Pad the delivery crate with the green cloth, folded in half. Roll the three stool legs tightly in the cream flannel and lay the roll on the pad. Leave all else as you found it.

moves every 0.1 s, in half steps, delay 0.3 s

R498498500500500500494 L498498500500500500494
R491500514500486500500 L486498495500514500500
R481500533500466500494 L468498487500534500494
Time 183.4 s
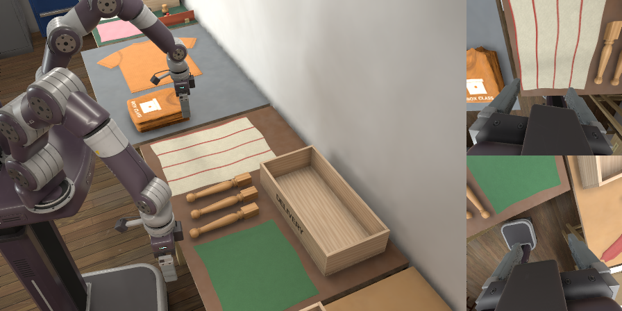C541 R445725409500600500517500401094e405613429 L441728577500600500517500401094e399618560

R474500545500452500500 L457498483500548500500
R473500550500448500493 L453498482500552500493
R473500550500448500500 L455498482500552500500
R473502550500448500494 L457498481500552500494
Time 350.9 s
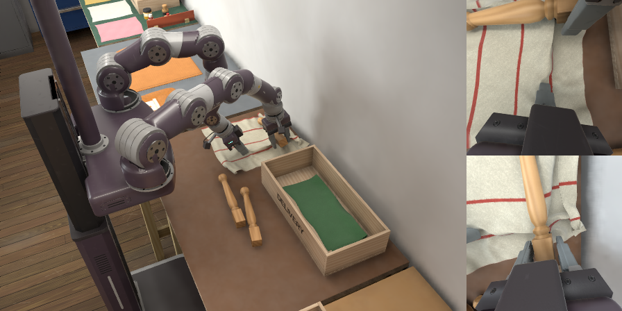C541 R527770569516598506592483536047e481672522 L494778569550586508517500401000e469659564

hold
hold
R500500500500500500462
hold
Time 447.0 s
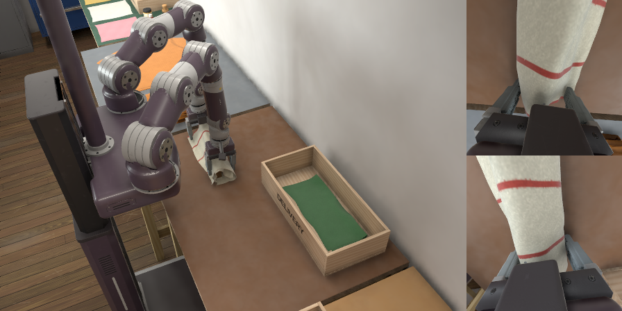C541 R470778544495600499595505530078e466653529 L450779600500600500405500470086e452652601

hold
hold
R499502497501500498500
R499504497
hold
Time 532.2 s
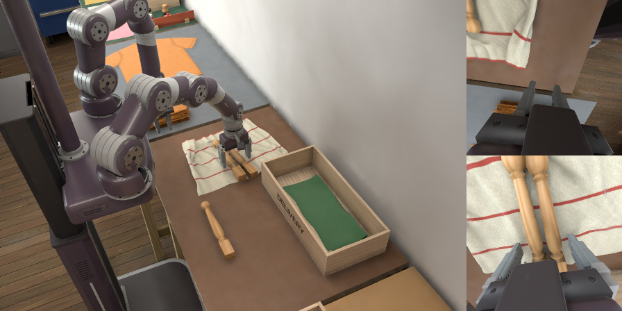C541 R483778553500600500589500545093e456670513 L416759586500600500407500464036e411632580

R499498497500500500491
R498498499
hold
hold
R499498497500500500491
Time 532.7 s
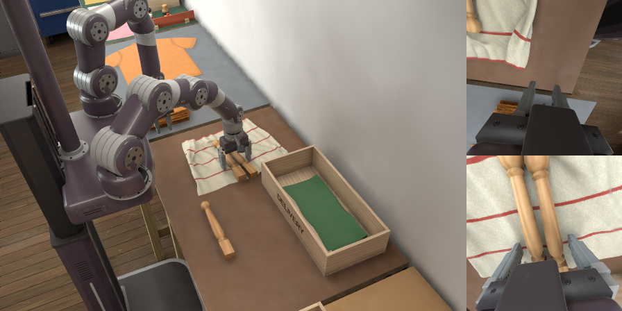C541 R483779553500600500589500545084e456670513 L416759586500600500407500464036e411632580

hold
R499498497500500500491
hold
R499498497500500500460
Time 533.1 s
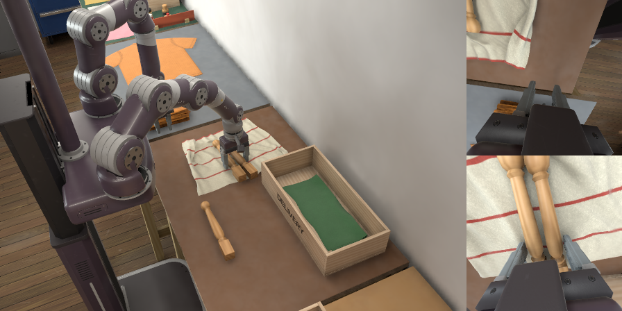C541 R483779553500600500589500545075e456670513 L416759586500600500407500464036e411632580

R499498497500500500460
R499498497501500498460
R499498497501500498460
R499498497500500500460
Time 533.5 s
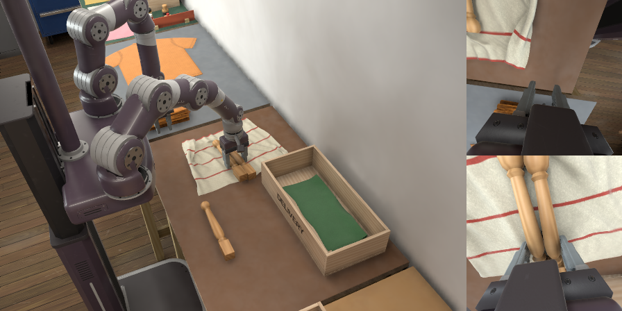C541 R483779553500600500589500545061e456670513 L416759586500600500407500464036e411632580

hold
hold
hold
hold
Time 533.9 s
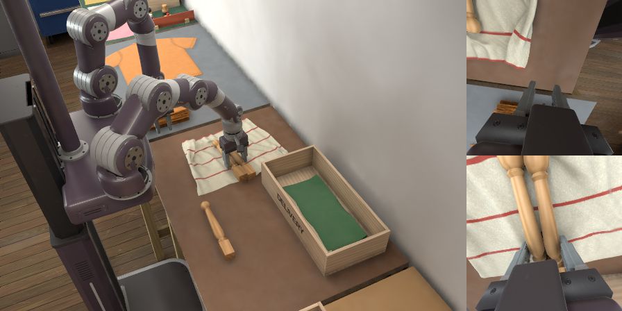C541 R483779553500600500589500545061e456670513 L416759586500600500407500464036e411632580

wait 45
R494478493
R488460487
R476454474
R468462455
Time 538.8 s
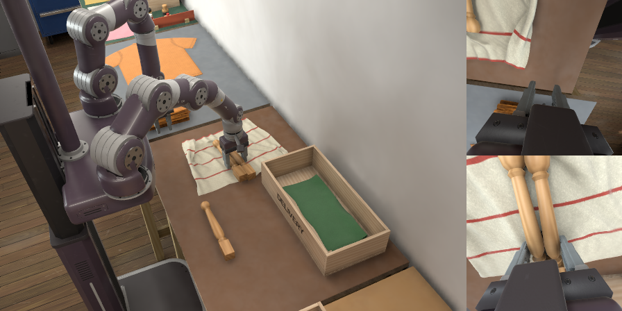C541 R483778552500600500589500545060e456669513 L416759586500600500407500464036e411632580

R479474436
R496484421499502502500e499466457
R514490409499504502500
R524496398500504500500
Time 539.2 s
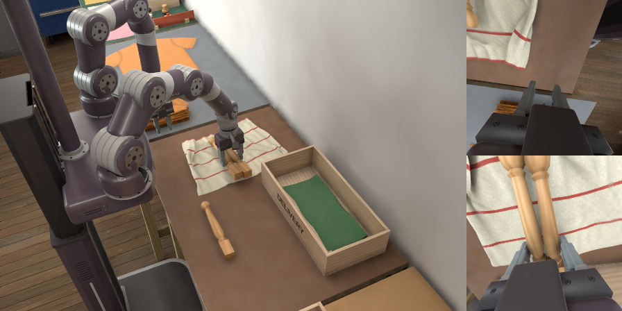C541 R478770546501600500589499545060e453657508 L416759586500600500407500464036e411632580

R529498396498504499500
R530500394498506499500
R529498396498506499500
R530498394498506499500
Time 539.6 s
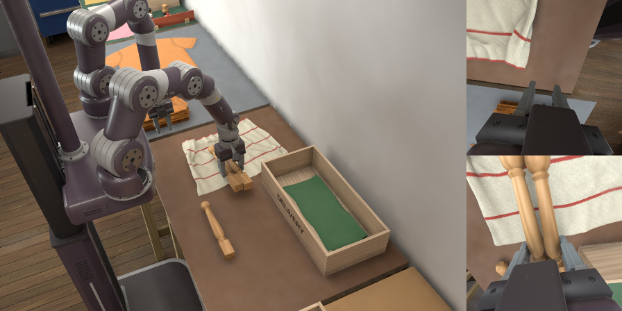C541 R482769526500600501590500543060e457651497 L416759586500600500407500464036e411632580

R530498394
R531500396498504499500
R527506403498504499500
R524514415498504499500
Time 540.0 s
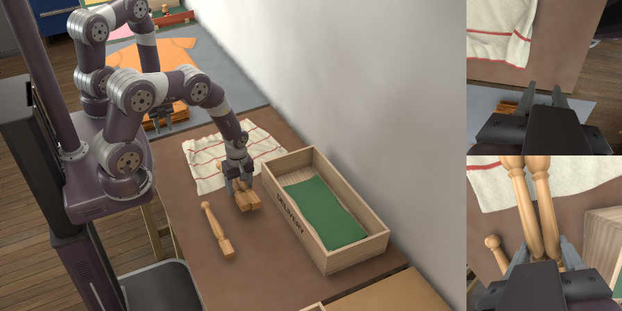C541 R488769504500600501592500539060e463649484 L416759586500600500407500464036e411632580

R520526433
R517532451
R511530470
R506522485
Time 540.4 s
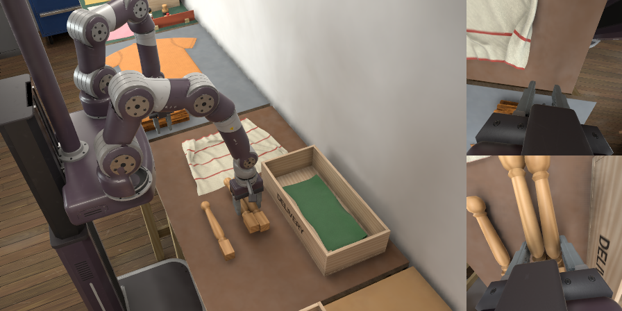C541 R494772485500600500593500537060e469651474 L416759586500600500407500464036e411632580

R502514494
R499510497
hold
hold
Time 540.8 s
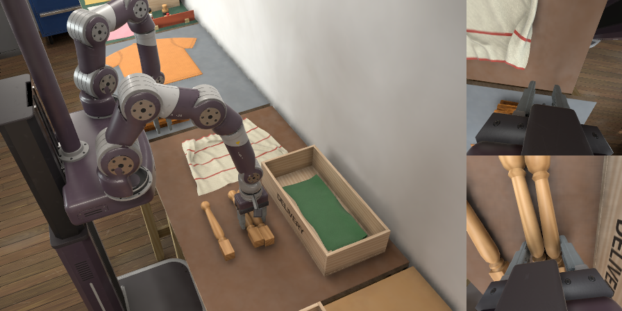C541 R496778480500600500593500537060e471656472 L416759586500600500407500464036e411632580

hold
hold
R499504497
hold
hold
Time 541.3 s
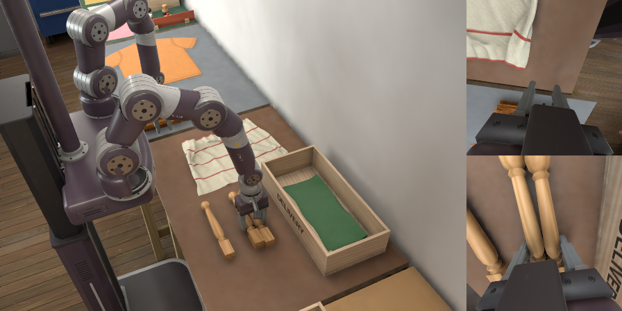C541 R496778479500600500593500537060e471656472 L416759586500600500407500464036e411632580

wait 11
R498500499500502500510 L506498500e500502494
R498498499500502500508 L516498504
L518498505
R499494497 L518500505
R498486499 L519500505
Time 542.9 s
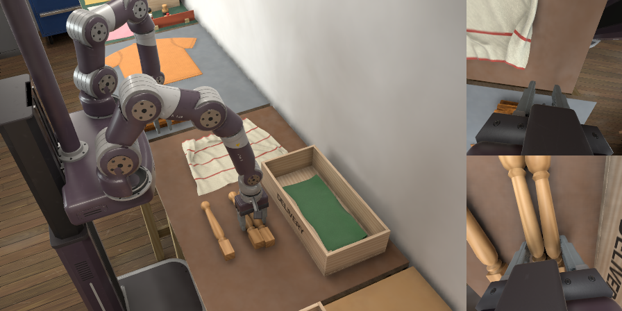C541 R496779480500600500593500536070e471656472 L417759587500600500407500464036e411633579

R496474499 L519498505
R496454500 L525498507
R490440505500500500497 L529500509
R475444520 L531500510
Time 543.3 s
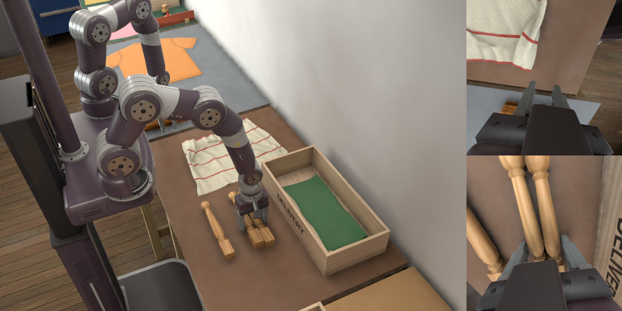C541 R496776480500600500593500536068e470653471 L421759588500600500407500464036e414633579

R458460537499500502494 L528500506
R443478553 L523500507
R434490565501498503494 L515502506
R430494571 L511504504
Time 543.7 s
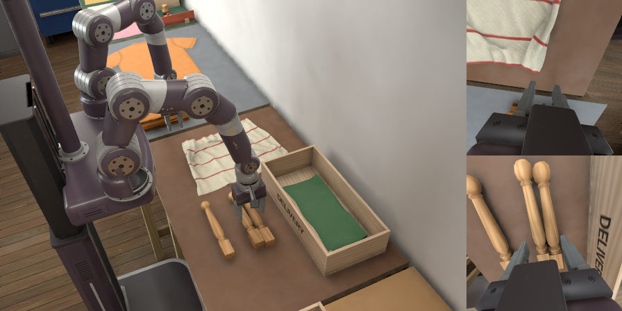C541 R493765483501600500593499536059e464643473 L428759590500600500407500464036e418634579

R430496571502500501494 L512502502
R430496571 L514502503
R428496571501500503494 L512502502
R430496572 L512502502
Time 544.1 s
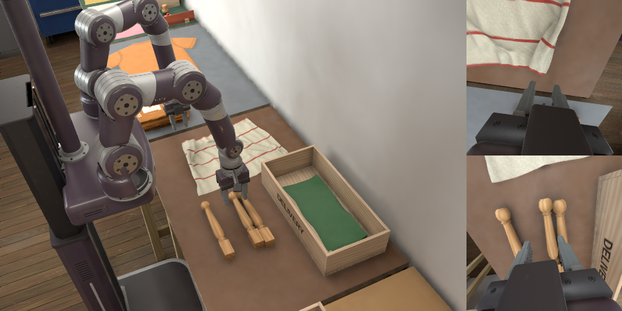C541 R479763497501600499593500536047e456640483 L431760591500600500407500464036e420635579

R430494570501500503494 L514502503
R430494570 L514502503
R434496567 L510502502
R456498541 L506500500
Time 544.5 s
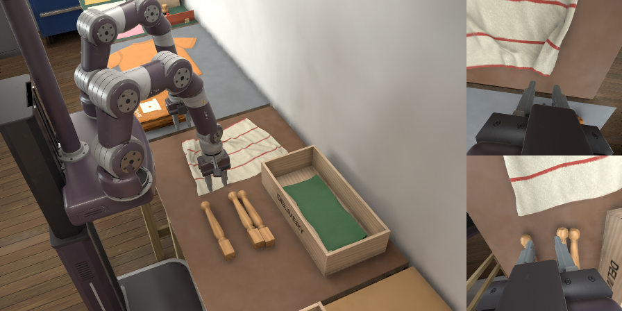C541 R465762512501600499593500536035e446640494 L434761592500600500407500464036e422636579

hold
hold
hold
R498498499
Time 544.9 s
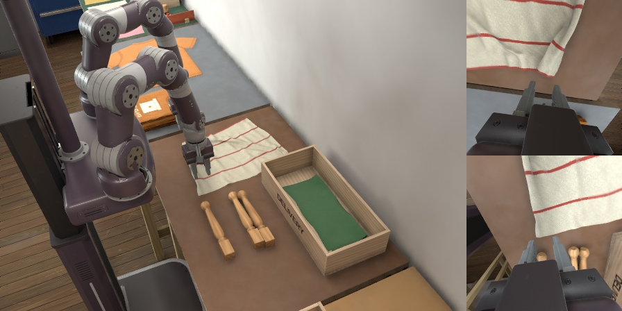C541 R454762523501600499593500536035e440640499 L436762593500600500407500464036e422637579

hold
hold
R498498499
hold
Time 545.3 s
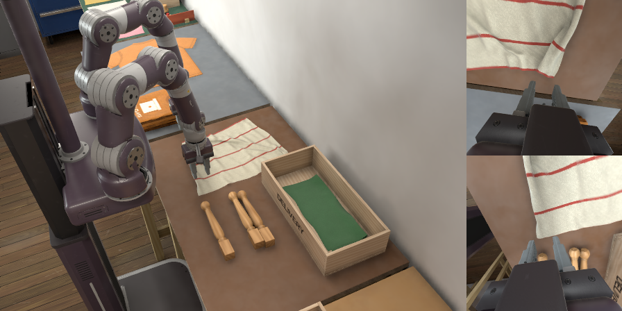C541 R454762523500600500593500536035e440640499 L437762593500600500407500464036e422637579

hold
R498524495 L502522488
R499548491 L504548478
R500558489 L506556474
R501554492 L505552476
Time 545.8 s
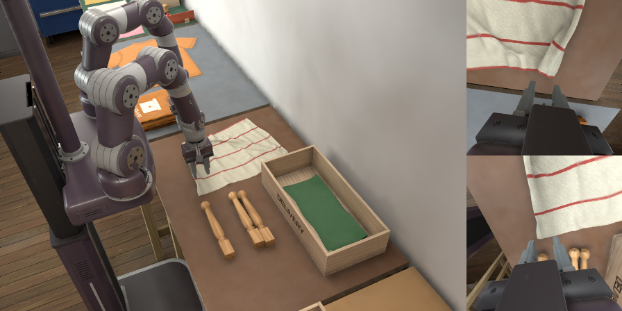C541 R454762523500600500593500536035e441641500 L437762593500600500407501464036e423639580

R499544491 L503542480
R498532493 L501528487
R499522497 L500518494
R499518497 L500514496
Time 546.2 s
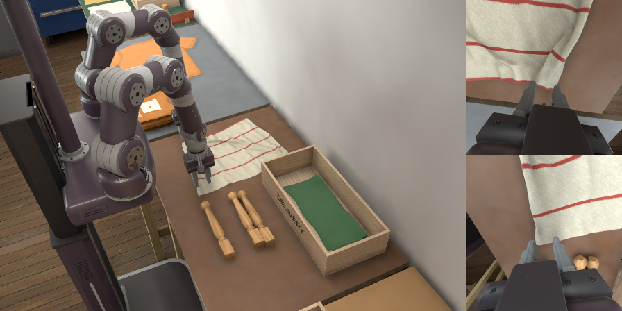C541 R454774522500600499593501536035e443651503 L438774588500600500407500464036e429649580

R499516497 L499512497500500500497
R501514498 L501510498500500500496
R501508498 L499506497
R499506497 L499502497500500500503
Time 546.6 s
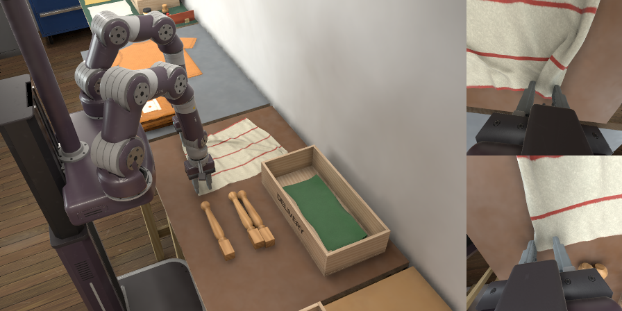C541 R454780521500600499593500536035e444655504 L438779587500600500407500464036e430653580

hold
hold
hold
hold
